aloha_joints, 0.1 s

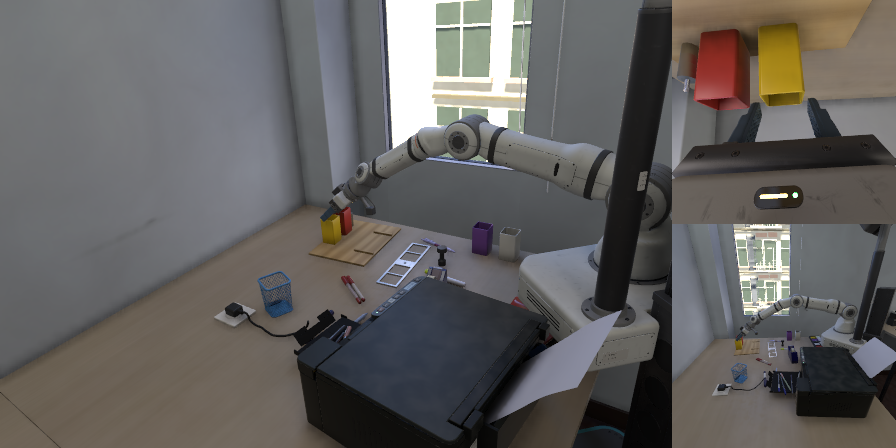R joints -37 74 47 35 16 137, 750 562 113, 47 55 -69, -76 65 0, 58. Torso joints 536. Base. Camera -758 722 785, 90 -11 -43, -16 -98 -9
[-0.645, 1.298, 0.819, 0.614, 0.272, 2.392, 0.53, 0.536, 0.000, 0.000, 0.000]

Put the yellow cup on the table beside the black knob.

[-0.645, 1.323, 0.803, 0.634, 0.265, 2.370, 0.53, 0.536, 0.000, 0.000, 0.000]
